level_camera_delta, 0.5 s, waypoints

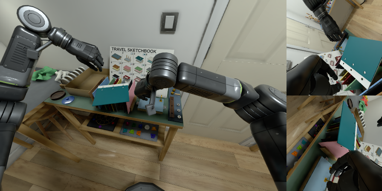R 23 322 326, 36 86 36, -89 20 40, 17, tips 15 29 125, 21 61 126, 4 61 125, -12 61 122, -28 63 109. L -222 219 425, 9 91 41, -98 0 21, 1, tips 15 -35 125, 16 -58 126, 7 -44 74, -10 -41 66, -22 -39 60. Base. Head 4 33. Camera 1259, -1 68 73, 100 1 0

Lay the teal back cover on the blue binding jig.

R503491461505468467484t501509498i499496499m500497499r500499500l500500500 L500500500500500500501t500499500i500500500m500500500l500500500 B500500500
